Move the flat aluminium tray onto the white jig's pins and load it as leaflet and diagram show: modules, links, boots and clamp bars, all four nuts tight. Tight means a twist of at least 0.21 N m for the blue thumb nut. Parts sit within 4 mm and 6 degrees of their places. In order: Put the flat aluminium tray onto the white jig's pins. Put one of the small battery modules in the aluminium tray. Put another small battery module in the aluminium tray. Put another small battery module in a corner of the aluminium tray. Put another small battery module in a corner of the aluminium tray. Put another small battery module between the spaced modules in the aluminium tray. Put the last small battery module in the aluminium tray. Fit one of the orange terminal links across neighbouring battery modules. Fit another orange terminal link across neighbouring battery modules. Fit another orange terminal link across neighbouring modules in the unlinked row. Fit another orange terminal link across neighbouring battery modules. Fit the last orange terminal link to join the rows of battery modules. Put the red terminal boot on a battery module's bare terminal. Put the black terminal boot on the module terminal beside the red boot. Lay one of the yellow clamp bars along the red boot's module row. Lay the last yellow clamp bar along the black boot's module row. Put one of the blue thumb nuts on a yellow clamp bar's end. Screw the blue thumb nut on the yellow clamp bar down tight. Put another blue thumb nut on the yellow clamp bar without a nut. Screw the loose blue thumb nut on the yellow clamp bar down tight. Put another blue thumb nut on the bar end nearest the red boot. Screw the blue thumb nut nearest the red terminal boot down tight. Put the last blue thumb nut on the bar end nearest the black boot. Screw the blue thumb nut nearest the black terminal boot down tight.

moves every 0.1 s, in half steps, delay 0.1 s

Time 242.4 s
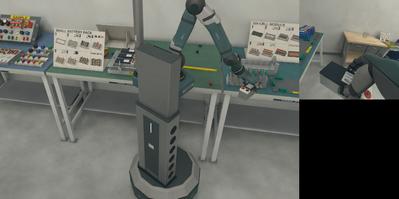C539 R644729572522593531579501438049t516514625i521578626m504577626e552613583

R456492606482446522500t501519497i500489498
R446492604482444522500
R438492597482442522500
R430494594480438520500
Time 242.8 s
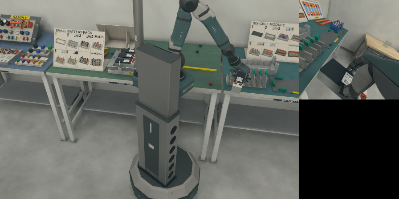C539 R633729593496598520596509474049t516514625i521578625m504577626e544612586

R427494593480436520500
R425494592480434520500
R425494590480432520500
R425498584480430520500t500517497i499487498m501493498
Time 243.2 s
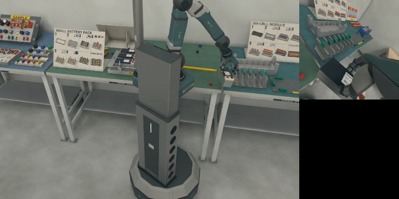C539 R619729608479598501597520513042t516518624i521575625m504576626e539611587

R424508579480428520500t499491502i500506502m500503501
R442508557486448515500i500508502m500504501
R472504530494478507500t499488502
hold
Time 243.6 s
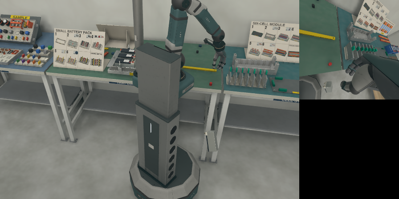C539 R604729621473593475577536553036t516522624i521573626m504573625e538611588

hold
R497500505
R501500498500500500500
hold
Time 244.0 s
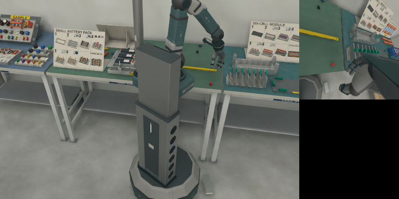C539 R604729622473593475576536553039t515520624i521574626m504574625e538611588

hold
hold
hold
hold
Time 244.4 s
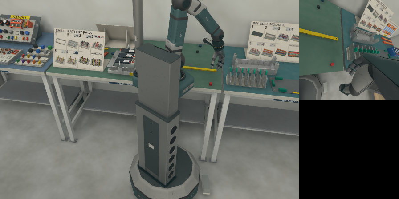C539 R604729622473593475576536553039t515519624i521574626m504574625e538611588

B498500500
B491500500
B480500500
B468500498
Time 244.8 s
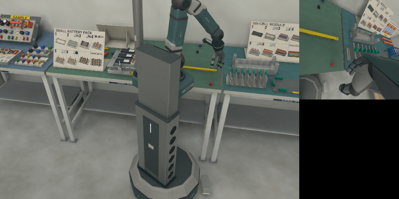C539 R602729621473593475576537554039t515519624i521574626m504574625e535611585

B456500496
B447501496
B441501497
B438501499
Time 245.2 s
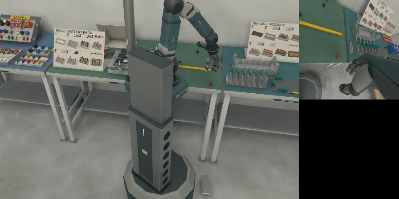C539 R589729605473593475576536553039t515519624i521574626m504574625e521611568

B437500500
B439500500
B443500500
B451501499
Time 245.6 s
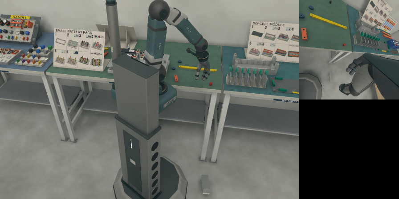C539 R570729584473593475577536553039t515519624i521574626m504574625e503611548

B460501500
B471500502
B484500503
hold
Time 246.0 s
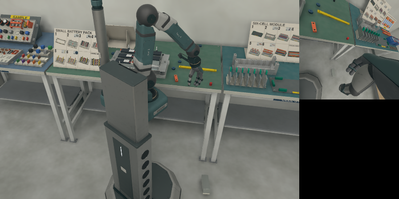C539 R561729573473593475577536553039t515519624i521574626m504574625e495611539

hold
hold
hold
B500500500
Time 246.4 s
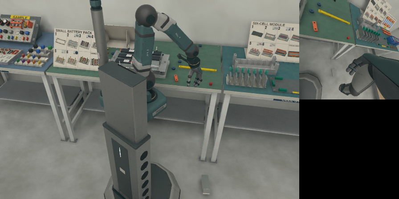C539 R560729572473593475577536553039t515519624i521574626m504574625e494611538

R500504500
R500508500e500508500
R500514500e498518500
R500522500e498524500
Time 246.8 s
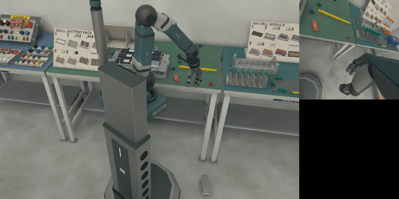C539 R560730572473593475577536553039t515519624i521574626m504574625e495612538

R500528500e500528500
R500534500e500534500
R500538500e500540500
R500544500e502542500
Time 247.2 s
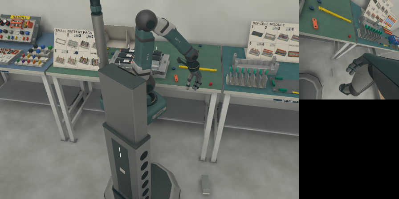C539 R560736572473593475577536553039t515519624i521574626m504574625e495618538

R502550500e507542504
R500550500e507542504
R500544500e502540500
R500542500e500540500
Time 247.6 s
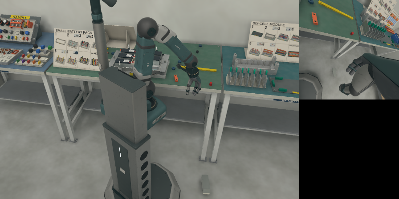C539 R560747572473593475577536553039t515519624i521574626m504574625e496627539

R500540500e500542500
R500540500e498542500
R500540500e498542500
R500542500e500542500
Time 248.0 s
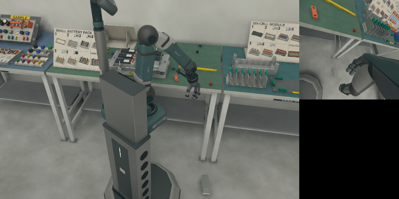C539 R560756572473593475577536553039t515519624i521574626m504574625e496636539

R500540500e498542500
R500542500e498542500
R500544500e500542500
R500542500e500542500
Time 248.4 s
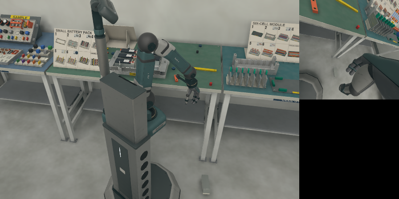C539 R560766572473593475577536553039t515519624i521574626m504574625e496648539

R500538500e498542500
R500540500e500540500
R500542500e502540500
R500542500e500540500
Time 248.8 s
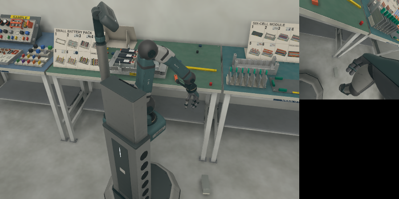C539 R560775572473593475577536553039t515519624i521574626m504574625e496657539

R500540500e498540500
R500538500e498540500
R500538500e498540500
R500542500e500540500
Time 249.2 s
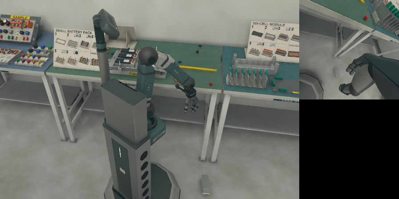C539 R560783572473593475577536553039t515519624i521574626m504574625e496664539

R500542500e500542500
R500542500e500542500
R500540498e498542500
R500542498e500542500
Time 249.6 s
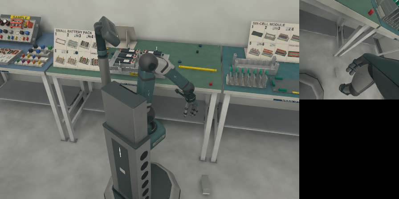C539 R560793572473593475577536553039t515519624i521574626m504574625e496675539

R500542500e502542500
R500540500e500540500
R500540500e500540500
R500540500e500540500
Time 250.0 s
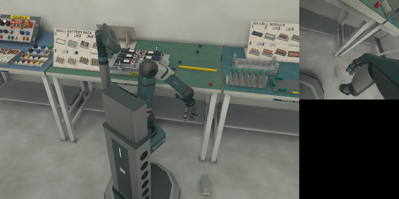C539 R560802572473593475577536553039t515519624i521574626m504574625e496684539

R500540500e498540500
R500540500e500542500
R500540500e500542500
R500540500e500542500
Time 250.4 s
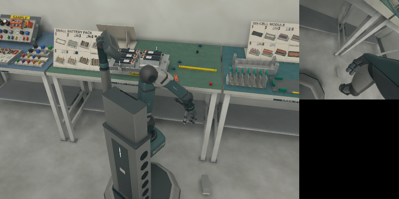C539 R560810572473593475577536553039t515519624i521574626m504574625e496691539

R500542500e500542500
R500542500e500542500
R500540500e498542500
R500538500e496542499
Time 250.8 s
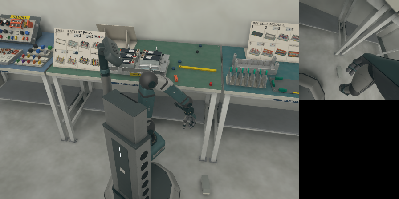C539 R560819572473593475577536553039t515519624i521574626m504574625e496700539

R500534500e495542497
R500528500e491538496
R500522500e495528497
R500516500e500518500
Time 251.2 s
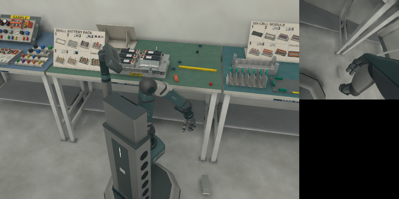C539 R560827572473593475577536553039t515519624i521574626m504574625e494710538

R500510500e502508500
hold
hold
hold
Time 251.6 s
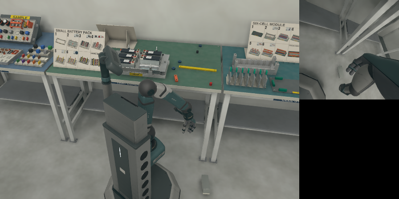C539 R560829572473593475577536553039t515519624i521574626m504574625e494711538

R500506500
R500516500e500516500
R502528500e498532500
R500540500e498542500
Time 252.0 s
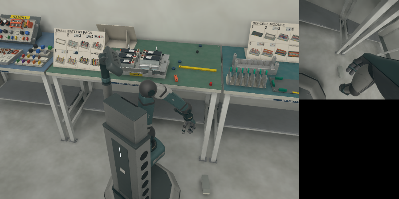C539 R560833572473593475577536553039t515519624i521574626m504574625e495714538

R500548500e504542501
R500554500e509542504
R500548500e507542504
R500542500e502540500
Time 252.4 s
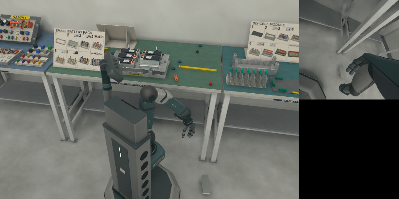C539 R560844572473593475577536553039t515519624i521574626m504574625e496724539

R500538500e498540500
R500540500e498540500
R500540500e498540500
R500540500e500542500
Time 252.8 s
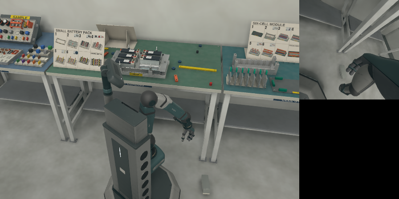C539 R560851572473593475577536553039t515519624i521574626m504574625e496730539

R500540500e498542500
R500542500e498542500
R500544500e500542500
R500542498e500542500
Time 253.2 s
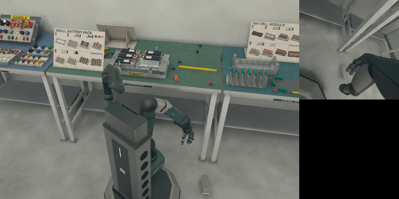C539 R560862572473593475577536553039t515519624i521574626m504574625e496742539

R500540498e498542500
R500534500e495542497
R500524500e491536496
R500510500e495518497
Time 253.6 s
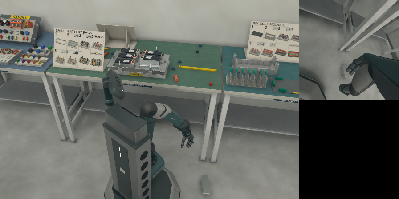C539 R560869572473593475577536553039t515519624i521574626m504574625e495751538

hold
hold
hold
R500502500
R500504500t500497500i500503500m500503500
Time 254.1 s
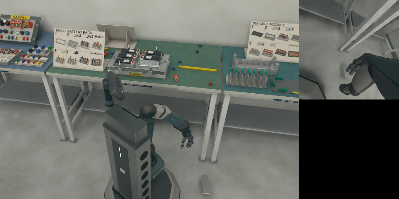C539 R560869572473593475577536553039t515519624i521574626m504574625e494751538

R510520501502506499500t500485500i500515500m500515500
R525542500505512495500t500482500i500518500m500518500
R537566499508518494500
R544582499508522492500
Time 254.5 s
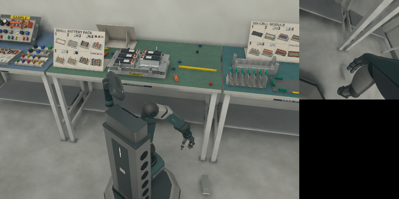C539 R564875573474594479580534549069t515505625i521589626m504589625e504752542

R548590500511522490500
R550592498511522490500
R550592498511522490500
R550592498511522488500
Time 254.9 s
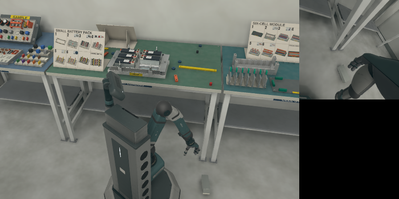C539 R573892573476596488588527538076t515501624i521592626m504593625e521757549

R550592498511522488500
R550594498511522488500
R550592498513522489500
R550592498513520489500
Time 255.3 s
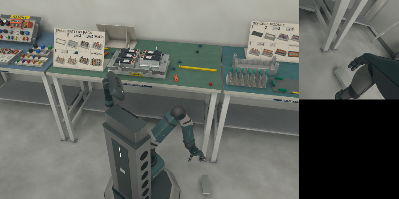C539 R585915574482598501596517523076t515501624i521592626m504593625e548776556

R550592498511520488500
R550592498513520489500
R549592500513520489500
R550594498513518491500
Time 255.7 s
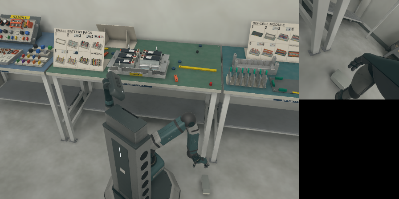C539 R596935574490599512599509510076t515501624i521592626m504593625e563796558

R548590498513516491500
R544584499513516491500
R535566499511512490500
R527548499508508494500
